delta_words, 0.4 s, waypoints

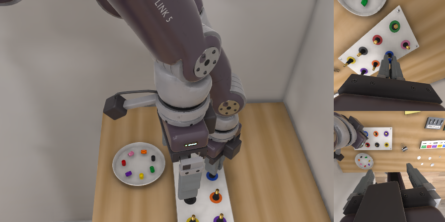R 21 460 324, 0 100 0, 23 0 -97, 94. L 110 661 460, 1 100 0, 68 0 73, 9. Camera 718, 0 72 69, 100 0 0

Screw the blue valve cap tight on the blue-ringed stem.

R right 0 tipaway 0 L left 1 away 1 cw 51 close 9
